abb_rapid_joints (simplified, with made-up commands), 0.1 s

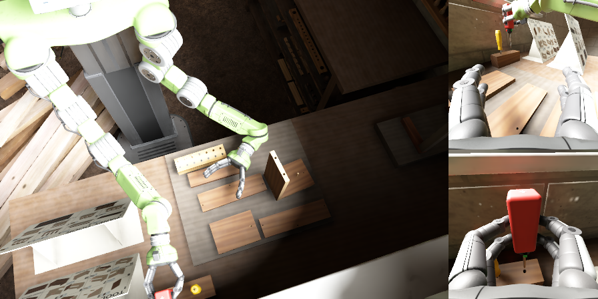R joints -24 35 31 39 -43 -47 156, 846 -2 1072, 97 -15 -17, -15 -99 0, 35, tips 19 -25 146, 18 26 146, -18 27 146, -18 -24 146. L joints 44 -21 70 34 126 -116 30, 523 273 930, 63 -78 -4, -78 -63 -2, 126, tips 18 74 147, 18 -73 147, -18 -74 147, -18 74 146. Torso joints 667. Base. Camera 901 188 2208, -37 10 -92, 30 95 -2
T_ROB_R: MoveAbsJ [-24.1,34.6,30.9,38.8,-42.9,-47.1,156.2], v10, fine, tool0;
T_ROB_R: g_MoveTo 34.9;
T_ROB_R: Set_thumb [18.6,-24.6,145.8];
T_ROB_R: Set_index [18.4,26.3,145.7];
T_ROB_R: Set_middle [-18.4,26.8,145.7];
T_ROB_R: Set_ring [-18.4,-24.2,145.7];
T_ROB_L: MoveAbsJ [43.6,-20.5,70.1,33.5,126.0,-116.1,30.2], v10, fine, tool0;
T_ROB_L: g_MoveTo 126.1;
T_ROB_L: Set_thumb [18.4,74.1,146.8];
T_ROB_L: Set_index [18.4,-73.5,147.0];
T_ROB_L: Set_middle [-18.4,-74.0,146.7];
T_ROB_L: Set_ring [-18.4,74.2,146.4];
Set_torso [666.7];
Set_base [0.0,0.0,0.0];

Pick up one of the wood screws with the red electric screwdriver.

T_ROB_R: MoveAbsJ [-24.1,34.5,30.9,38.9,-43.0,-47.1,156.3], v30, fine, tool0;
T_ROB_R: g_MoveTo 20.3;
T_ROB_R: Set_thumb [18.5,14.6,123.6];
T_ROB_R: Set_index [18.4,-26.6,112.2];
T_ROB_R: Set_middle [-18.4,-25.8,113.1];
T_ROB_R: Set_ring [-18.4,27.2,111.3];
T_ROB_L: Set_thumb [18.3,74.0,146.9];
T_ROB_L: Set_index [18.4,-72.9,147.1];
T_ROB_L: Set_middle [-18.4,-73.1,146.8];
T_ROB_L: Set_ring [-18.4,74.1,146.4];
Set_base [-0.1,0.2,0.0];
